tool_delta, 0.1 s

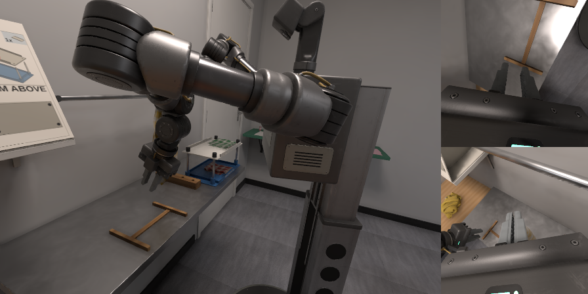R -220 75 826, -74 61 -28, -35 0 94, 2. L -198 307 607, -39 90 18, 82 43 -37, 24. Base. Camera 487, 2 28 96, 100 -7 0

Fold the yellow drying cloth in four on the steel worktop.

R500500500500500500501 B500500500
